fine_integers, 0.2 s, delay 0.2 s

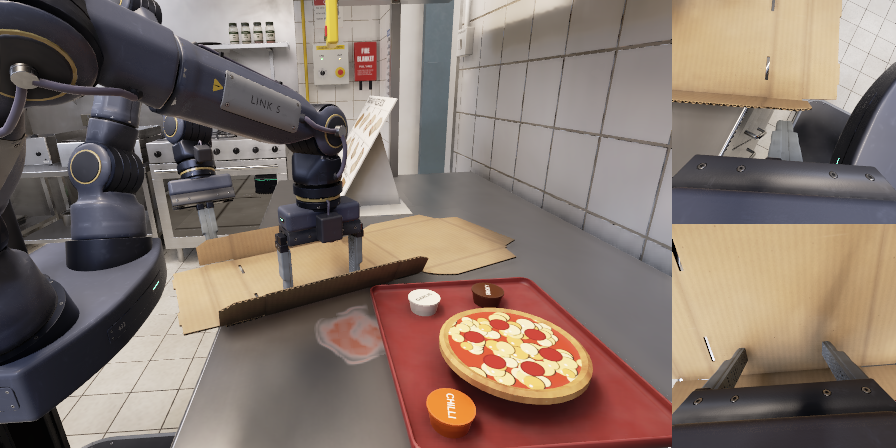R 508 -106 895, 0 0 -100, 93 38 0, 99. L 305 42 908, 18 -40 -90, -92 -38 -1, 0. Base. Camera 511 -633 1170, 4 94 -33, 100 -5 -4
50814,-10604,89485,17499,26078,-15,9943,30548,4217,90791,23623,-15861,5571,0,0,0,0

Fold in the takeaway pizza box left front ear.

50843,-10619,88831,17499,26089,-10,9995,31439,-652,91063,23542,-15806,5459,0,2,-2,2
